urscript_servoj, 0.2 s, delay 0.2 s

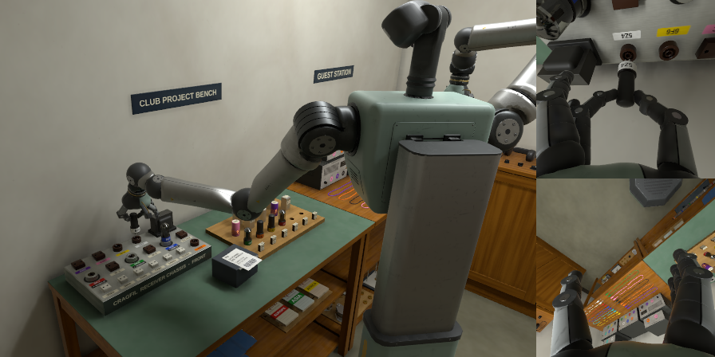R joints -9 137 24 121 -69 44 54, 416 -338 501, 0 0 -100, 0 100 0, 126, tips 0 -75 145, 23 74 147, 0 74 147, -23 74 147. L joints 27 21 71 74 -21 -81 -112, 455 771 162, 45 22 -87, -50 87 -4, 18, tips 0 19 143, 23 -78 145, 0 -17 145, -23 -78 145. Torso joints 870. Base. Camera -843 501 845, 91 -14 -38, -14 -99 4
servoj([-0.1532, 2.3985, 0.4126, 2.1069, -1.1986, 0.7636, 0.9338]) # right
rq_move(0) # right
set_thumb([0.000, -0.075, 0.145]) # right
set_index([0.023, 0.074, 0.147]) # right
set_middle([0.000, 0.074, 0.147]) # right
set_ring([-0.023, 0.074, 0.147]) # right
servoj([0.4743, 0.3729, 1.2367, 1.2855, -0.3738, -1.4139, -1.9601]) # left
rq_move(219) # left
set_thumb([0.000, 0.019, 0.143]) # left
set_index([0.023, -0.078, 0.145]) # left
set_middle([0.000, -0.017, 0.145]) # left
set_ring([-0.023, -0.078, 0.145]) # left
set_torso([0.870])
set_base([0.000, 0.000, 0.0000])

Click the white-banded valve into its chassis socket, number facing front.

servoj([0.4679, 0.3724, 1.2344, 1.2769, -0.3718, -1.3994, -1.9583]) # left
rq_move(249) # left
set_thumb([0.000, -0.017, 0.122]) # left
set_middle([0.000, 0.032, 0.106]) # left
set_ring([-0.023, -0.079, 0.145]) # left
set_base([0.000, 0.000, -0.0002])
